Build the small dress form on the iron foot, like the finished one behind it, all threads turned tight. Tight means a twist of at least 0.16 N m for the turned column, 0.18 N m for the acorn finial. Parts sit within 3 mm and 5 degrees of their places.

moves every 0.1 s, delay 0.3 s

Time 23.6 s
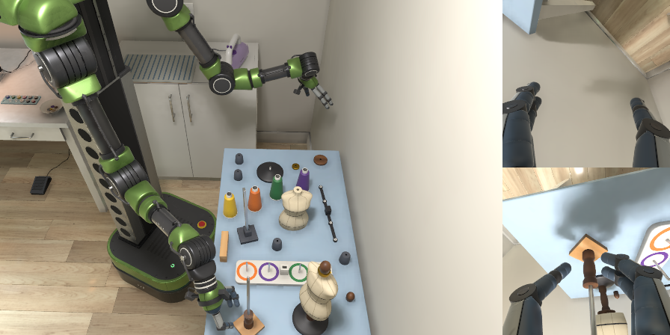C547 R489777363542591496510500599043t500469645i512530646m488530646e407725445 L575765596547588503449524583126t500575645i512426647m488426647e472723573

hold
hold
R507501501
R515504501
R524509500
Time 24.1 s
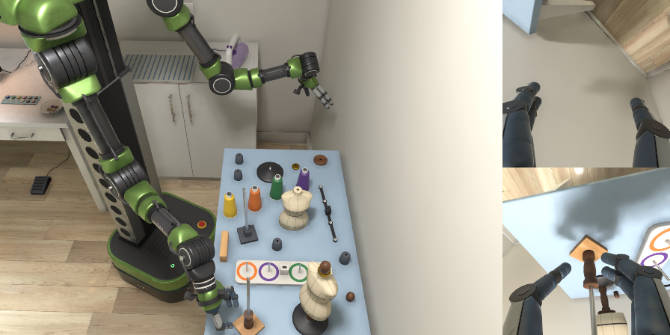C547 R488776363542591496510500599043t500469645i512530646m488530646e406725445 L575765596547588503449524583126t500575645i512426647m488426647e472723573

R528514499
R528516499
R523515499
R515510499
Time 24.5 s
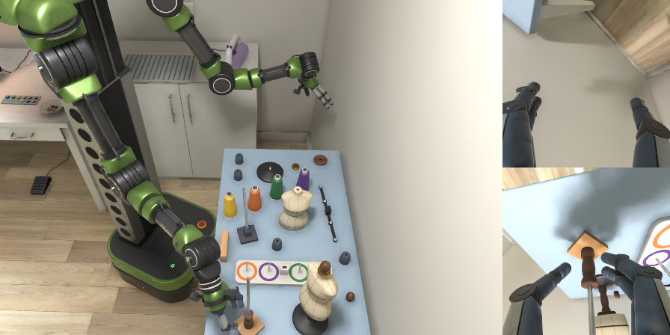C547 R494779363542591496510500599043t500469645i512530646m488530646e411723443 L575765596547588503449524583126t500575645i512426647m488426647e472723573

hold
hold
Rt500504500i500496500m500496500
Rt500512500i500488500m500488500
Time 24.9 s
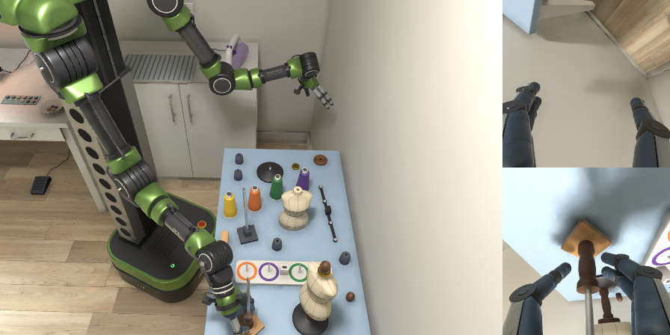C547 R501783362542591496510500599043t500469645i512530646m488530646e415720440 L575765596547588503449524583126t500575645i512426647m488426647e472723573

Rt500512500
Rt500511500i500489500m500489500
Rt500506498i500496499m500496499
Rt500513495i500490497m500490497
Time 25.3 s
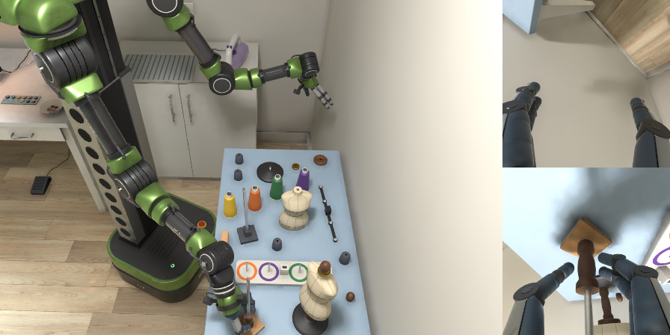C547 R501783362542591496510500599025t500478646i512521646m488521646e416720440 L575765596547588503449524583126t500575645i512426647m488426647e472723573

R499497501t500520490i500484493m500485494
R499489500i500483493
R499479500t500513495i500487495m500489496
R499472500t500512496
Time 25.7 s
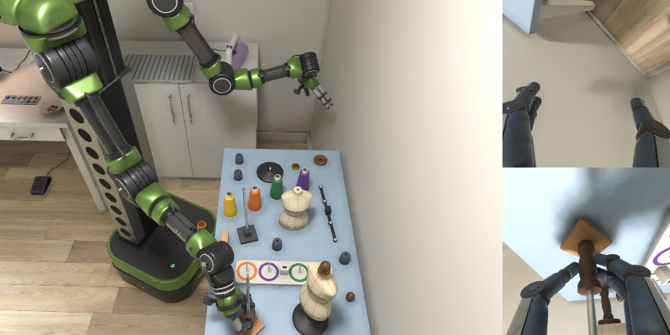C547 R501783362542591496510500599015t500484644i512517646m488516646e416720440 L575765596547588503449524583126t500575645i512426647m488426647e472723573

R499471501
R499477501t500515494i500485495m500487495
R499484500t500517493i500484494m500486495
R499491500t500519492i500482493m500484494
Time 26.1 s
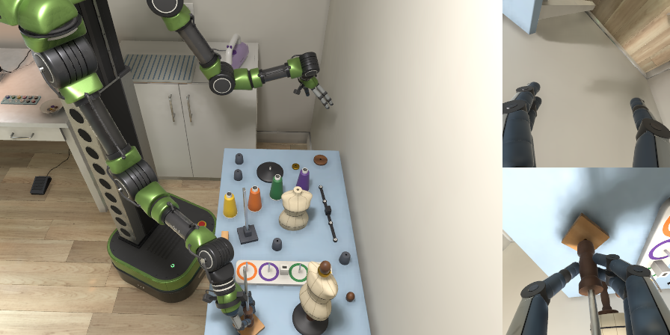C547 R501778362542591496510500599015t500484644i512517646m488516646e415720440 L575765596547588503449524583126t500575645i512426647m488426647e472723573

Rt500518492m500485494
Ri500483493
hold
hold
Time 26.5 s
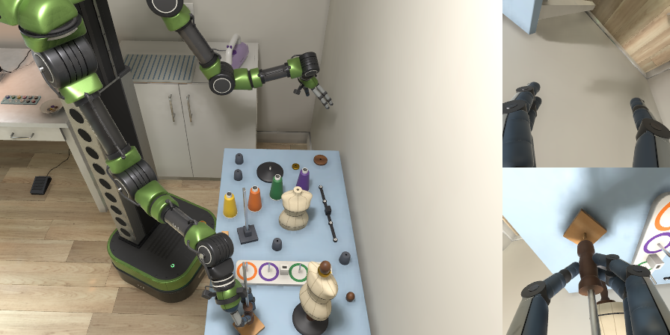C547 R501773362542591496510500599015t500484644i512517646m488516646e415720440 L575765596547588503449524583126t500575645i512426647m488426647e472723573

R503493509500497501500t500517493i500484494m500486495
R507486518501495501500
R514477532502491502500
R518470542502488503500
R522465552503485503500
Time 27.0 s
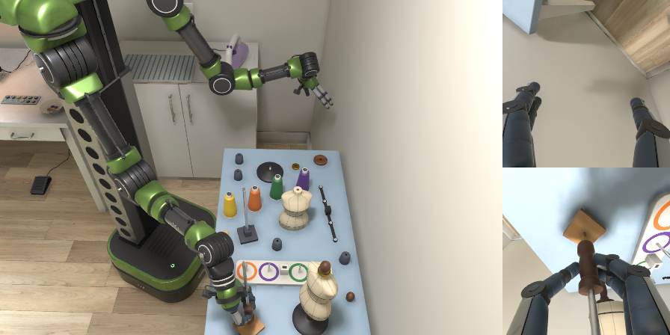C547 R501772363542591496509500600015t500484644i512517646m488516646e415720440 L575765596547588503449524583126t500575645i512426647m488426647e472723573

R523463558503484503500t500516494
R523464562503483503500
R522465564503482503500
R520468566503481502500m500487495
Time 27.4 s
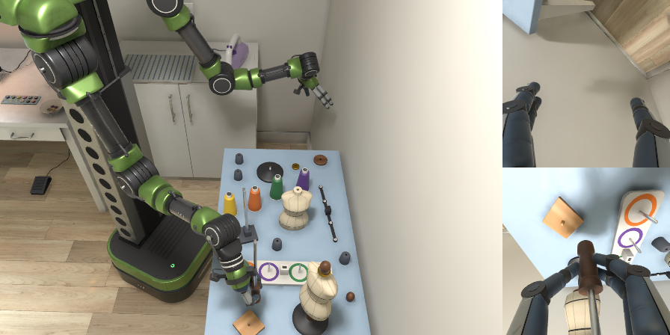C547 R507763376539592503496498600015t500484644i512517646m488516646e416721444 L575765596547588503449524583126t500575645i512426647m488426647e472723573

R519469567503481502500t500515494i500485494
R517472569503480501500m500488495
R516474570503480501500t500514494
R515477571503480501500
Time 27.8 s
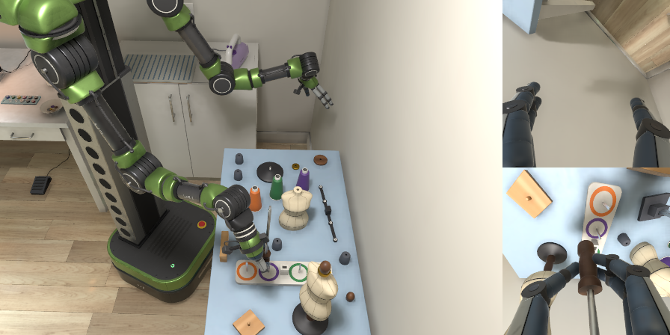C547 R514753396535593513477495597015t500484645i512517646m488516646e418722448 L575765597547588503449524583126t500575645i512426647m488426647e472723573

R514480572503480501500
R512483573502479500500
R511486574502479500500
R509490575502478500500
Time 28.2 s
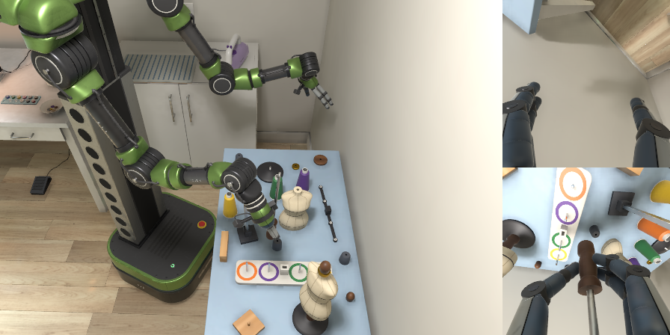C547 R519745419529593522458492590015t500484645i512517646m488515646e420722454 L575765597547588503449524583126t500575645i512426647m488426647e472723573

R508493575502478500500
R506498575502478500500
R505502575502478500500
R503507575502478500500
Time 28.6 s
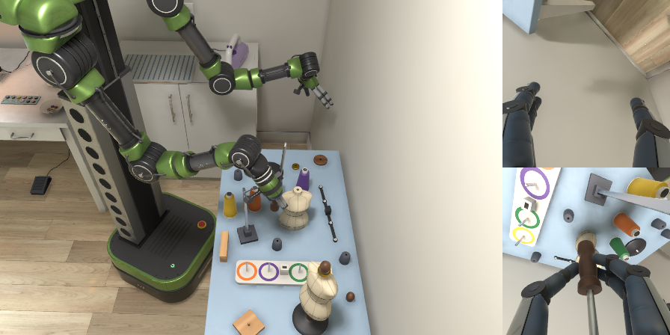C547 R522741442523593529438490578015t500484645i512517646m488515646e422722459 L575765597547588503449524583126t500575645i512426647m488426647e472723573

R502512575502478500500
R501517573501478500500
R500522572501479500500
R500528570501479499500
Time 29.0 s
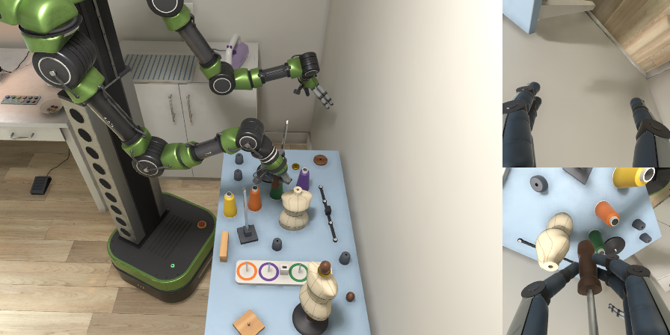C547 R524742466515592535422489561015t500484645i512517646m488515646e423723465 L575765597547588503449524583126t500575645i512426647m488426647e472723573

R499533567500480499500
R498539564500480498500
R497543561499480498500
R496546556499481497500
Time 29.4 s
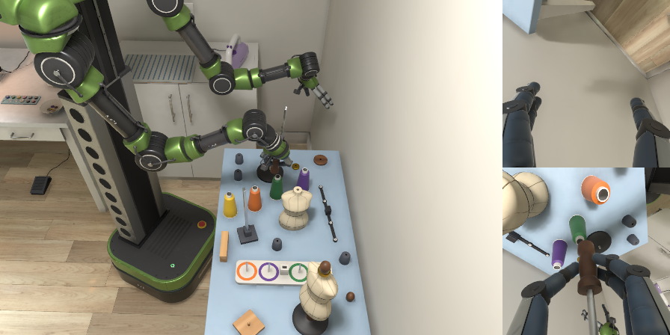C547 R524750489506592538410489541015t500484645i512517646m488515646e423723472 L575765597547588503449524583126t500575645i512426647m488426647e472723573

R496547550499483496500
R497541539499487496500
R497532529499490497500
R498521518500494497500
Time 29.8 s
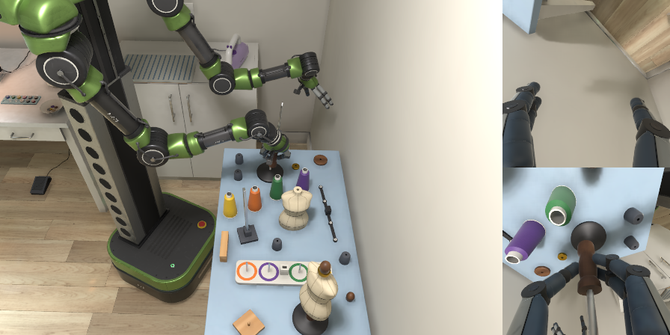C547 R524765509499593538402492519015t500484645i512517646m488515646e422723478 L575765597547588503449524583126t500575645i512426647m488426647e472723573

R498512510500496498500
R499506504
hold
hold
